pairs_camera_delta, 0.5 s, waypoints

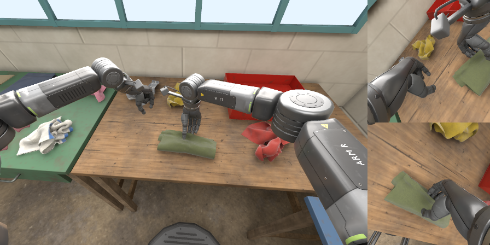R 7 50 651, -13 97 18, 16 -16 97, 38, tips 15 21 125, 21 73 125, 4 74 125, -12 72 122, -27 74 109. L -155 -60 646, 4 75 66, -51 59 -63, 17, tips 15 -24 124, 15 -69 125, 7 -44 74, -10 -40 66, -22 -39 60. Base. Head 4 46. Camera 1378, 0 -66 -75

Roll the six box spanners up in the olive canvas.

R: position x=+1 y=+3 z=+6 rotation rx=+7.5 ry=+1.5 rz=-1.3 grip=-13 thumb thumb_x=+0 thumb_y=+7 thumb_z=+0 index index_x=+0 index_y=-7 index_z=+0 middle middle_x=+0 middle_y=-7 middle_z=-1 ring ring_x=-1 ring_y=-7 ring_z=+0 little little_x=+0 little_y=-7 little_z=+0 | L: grip=+1 thumb thumb_x=+0 thumb_y=+0 thumb_z=+0 index index_x=+0 index_y=+1 index_z=+0 middle middle_x=+0 middle_y=+0 middle_z=-1 ring ring_x=+0 ring_y=+0 ring_z=-1 little little_x=+0 little_y=+0 little_z=+0 | base forward=+0 left=+0 turn_left=+0.0 | head pan=+0.1 tilt=+0.0
